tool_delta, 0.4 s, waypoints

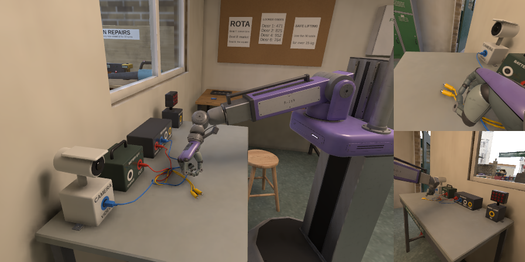R 8 471 722, 30 89 -34, -75 0 -67, 0, tips 17 41 104, 19 56 103, 6 37 86, -8 32 78, -18 32 70. Base. Camera 514, 1 37 93, 100 -3 0

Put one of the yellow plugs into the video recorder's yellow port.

R488513493501500496505t500490500i499509502m499500501r500500499l500500501 B500500500
